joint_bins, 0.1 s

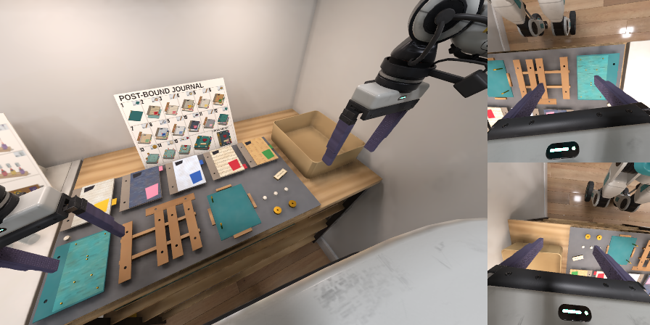R joints -11 102 29 120 -71 99 -144, 332 -386 246, 0 0 -100, 0 100 0, 128. L joints 63 65 -57 120 -89 98 -119, 372 262 132, -5 -13 -99, -15 98 -12, 128. Torso joints 358. Base. Camera 145 -28 527, 64 -24 -73, -35 -94 0

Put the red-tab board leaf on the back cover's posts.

128 129 128 127 129 128 128 255 139 121 116 126 125 129 130 255 127 128 128 128
